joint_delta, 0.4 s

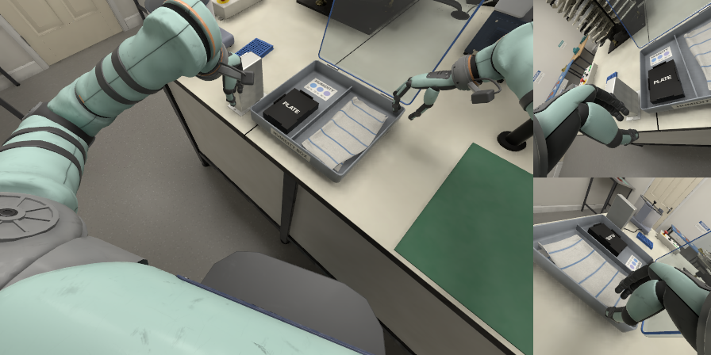R joints 67 38 -44 60 120 -85 -15, 594 -143 962, -14 7 -99, 41 91 1, 25, tips 13 20 105, 17 58 106, 3 58 105. L joints 44 55 -24 132 94 -134 114, 443 222 1043, 0 0 -100, -99 -15 -1, 25, tips 13 -21 105, 18 -58 105, 4 -58 105. Torso joints 279. Base. Camera 102 19 1388, 44 19 -88, 33 -94 -3

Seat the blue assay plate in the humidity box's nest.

R503496499493499499499501t500500500m500501499 L496498504496496504492501t500500500i500500501m500500500 B526550505
